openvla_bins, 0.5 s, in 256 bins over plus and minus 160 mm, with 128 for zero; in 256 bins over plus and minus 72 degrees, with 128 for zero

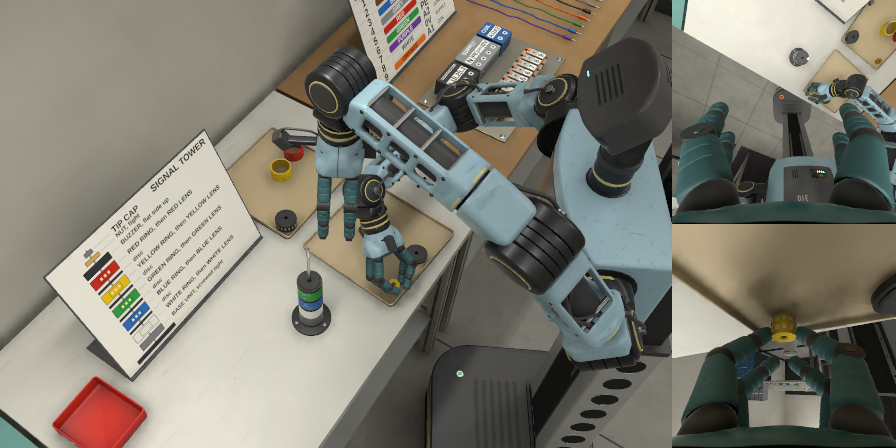R 129 129 1501, 33 90 29, 86 -42 31, 20, tips 18 -18 131, 19 18 131, -19 13 129, -19 -13 130. L 6 -43 1038, 0 59 81, 9 -81 58, 112, tips 19 66 131, 19 -66 131, -19 -66 131, -19 66 131. Base. Camera 1331, 0 -59 -81

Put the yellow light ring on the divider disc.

119 97 80 128 131 132 12 128 128 128 128 128 128 128 128 128 128 128 128 128 128 128 128 128 128 255 128 128 128 128 128 128 128 128 128 128 128 128 128 128 128
